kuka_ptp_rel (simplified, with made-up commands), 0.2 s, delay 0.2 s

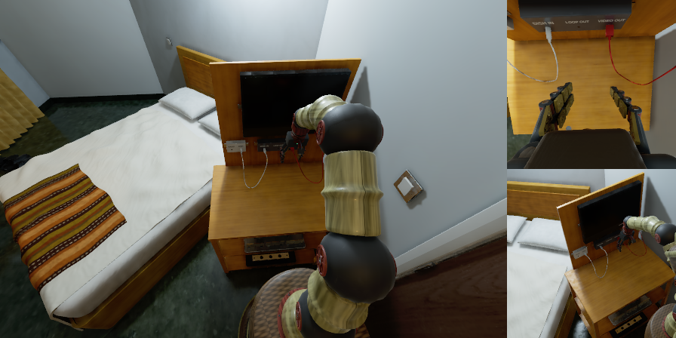R joints 20 16 33 77 2 43 -10, 665 -224 1032, 18 -4 -98, -20 -98 0, 80. Torso joints 252. Base. Camera 53 166 1741, 63 -19 -75, -29 -96 0

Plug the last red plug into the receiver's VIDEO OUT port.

PTP_REL {A1 -0.19, A2 -1.06, A3 0.27, A4 1.15, A5 -0.05, A6 -0.34, A7 0.21}
